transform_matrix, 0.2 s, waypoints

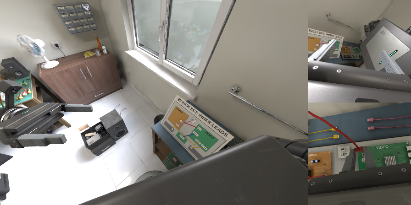R -109 -673 115, 25 -60 -76, -90 -44 6, 21. L 309 129 585, -26 -96 -7, -90 21 38, 110. Base. Head -17 50. Camera 123 -23 817, 61 -19 -77, -30 -96 0
right matrix: 0.367 -0.897 0.246 -0.109 -0.666 -0.438 -0.603 -0.673 0.649 0.057 -0.759 0.115; gripper: 0.021
left matrix: 0.354 -0.898 -0.260 0.309 -0.162 0.215 -0.963 0.129 0.921 0.383 -0.070 0.585; gripper: 0.110
base: 0.000 0.000 0.000
head: -0.300 0.874

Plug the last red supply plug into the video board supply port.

right matrix: 0.271 -0.931 0.246 -0.125 -0.691 -0.366 -0.624 -0.674 0.670 0.000 -0.742 0.092; gripper: 0.000
left matrix: 0.355 -0.898 -0.260 0.310 -0.162 0.214 -0.963 0.129 0.921 0.384 -0.070 0.585
